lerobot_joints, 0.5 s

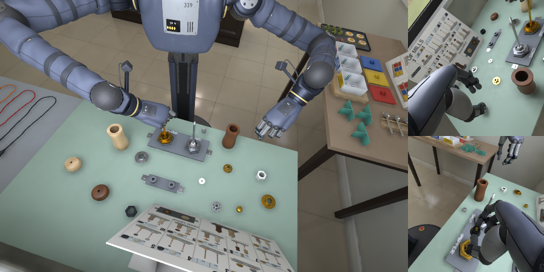R joints 92 41 -108 105 130 -49 -30, 402 -51 159, -42 7 -90, 16 99 0, 9, tips 18 30 107, 18 63 108, 6 45 63, -10 43 56, -22 42 51. L joints 33 70 -27 114 89 -68 -19, 472 298 193, 0 0 -100, -64 77 0, 27, tips 15 -26 124, 24 -68 125, 6 -68 125, -10 -41 66, -21 -39 59. Torso joints 771. Base. Camera 847 41 711, -55 8 -83, 1 100 9
{"right_j1.pos": 92.3, "right_j2.pos": 41.1, "right_j3.pos": -107.6, "right_j4.pos": 104.7, "right_j5.pos": 129.5, "right_j6.pos": -49.1, "right_j7.pos": -29.7, "right_grip.pos": 9, "right_thumb_x.pos": 18.3, "right_thumb_y.pos": 29.9, "right_thumb_z.pos": 106.5, "right_index_x.pos": 18.2, "right_index_y.pos": 62.7, "right_index_z.pos": 108.2, "right_middle_x.pos": 6.4, "right_middle_y.pos": 44.7, "right_middle_z.pos": 62.7, "right_ring_x.pos": -10.0, "right_ring_y.pos": 43.3, "right_ring_z.pos": 55.6, "right_little_x.pos": -22.0, "right_little_y.pos": 42.0, "right_little_z.pos": 51.0, "left_j1.pos": 33.3, "left_j2.pos": 70.3, "left_j3.pos": -27.2, "left_j4.pos": 113.6, "left_j5.pos": 89.5, "left_j6.pos": -68.2, "left_j7.pos": -18.9, "left_grip.pos": 29, "left_thumb_x.pos": 15.4, "left_thumb_y.pos": -25.9, "left_thumb_z.pos": 123.9, "left_index_x.pos": 23.9, "left_index_y.pos": -68.4, "left_index_z.pos": 125.2, "left_middle_x.pos": 6.2, "left_middle_y.pos": -68.2, "left_middle_z.pos": 125.2, "left_ring_x.pos": -9.8, "left_ring_y.pos": -40.6, "left_ring_z.pos": 65.8, "left_little_x.pos": -20.9, "left_little_y.pos": -38.7, "left_little_z.pos": 59.4, "t1.pos": 770.6, "forward.pos": 0.0, "left.pos": 0.0, "turn_left.pos": 0.0}

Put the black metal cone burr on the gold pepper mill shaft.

{"right_j1.pos": 90.3, "right_j2.pos": 40.7, "right_j3.pos": -107.8, "right_j4.pos": 103.8, "right_j5.pos": 128.6, "right_j6.pos": -48.3, "right_j7.pos": -30.7, "right_grip.pos": 0, "right_thumb_x.pos": 17.8, "right_thumb_y.pos": 32.7, "right_thumb_z.pos": 104.4, "right_index_x.pos": 19.2, "right_index_y.pos": 55.8, "right_index_z.pos": 105.1, "right_middle_x.pos": 6.4, "right_middle_y.pos": 44.2, "right_middle_z.pos": 62.9, "right_ring_x.pos": -9.9, "right_ring_y.pos": 43.1, "right_ring_z.pos": 55.6, "right_little_x.pos": -21.3, "right_little_y.pos": 41.3, "right_little_z.pos": 51.1, "left_j1.pos": 33.4, "left_j2.pos": 70.2, "left_j3.pos": -27.2, "left_j4.pos": 113.6, "left_j5.pos": 89.5, "left_j6.pos": -68.3, "left_j7.pos": -18.9, "left_grip.pos": 28, "left_thumb_x.pos": 15.5, "left_thumb_y.pos": -25.7, "left_thumb_z.pos": 123.9, "left_index_x.pos": 23.9, "left_index_y.pos": -68.3, "left_index_z.pos": 125.2, "left_middle_x.pos": 5.7, "left_middle_y.pos": -68.1, "left_middle_z.pos": 124.8, "left_ring_x.pos": -9.9, "left_ring_y.pos": -40.5, "left_ring_z.pos": 65.5, "left_little_x.pos": -20.6, "left_little_y.pos": -38.6, "left_little_z.pos": 59.4, "t1.pos": 770.6, "forward.pos": 0.1, "left.pos": 0.0, "turn_left.pos": 0.0}
